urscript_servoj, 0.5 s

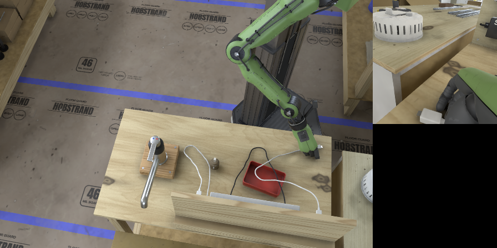R joints -36 32 102 -22 77, 312 -320 -4, 29 35 -89, 78 -63 1, 15, tips 17 26 106, 17 68 108, 7 43 74, -10 40 66. Torso joints 878. Base. Camera 440 -1098 1393, -36 32 -88, 72 70 -4
servoj([-0.6316, 0.5540, 1.7723, -0.3870, 1.3484])
rq_move(215)
set_thumb([0.017, 0.026, 0.106])
set_index([0.017, 0.068, 0.108])
set_middle([0.007, 0.043, 0.074])
set_ring([-0.010, 0.040, 0.066])
set_torso([0.878])
set_base([0.000, 0.000, 0.0000])

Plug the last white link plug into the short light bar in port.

servoj([-0.6277, 0.5482, 1.7612, -0.3813, 1.3430])
rq_move(234)
set_thumb([0.017, 0.030, 0.106])
set_index([0.018, 0.061, 0.108])
set_ring([-0.010, 0.040, 0.065])
set_base([0.000, 0.000, 0.0002])
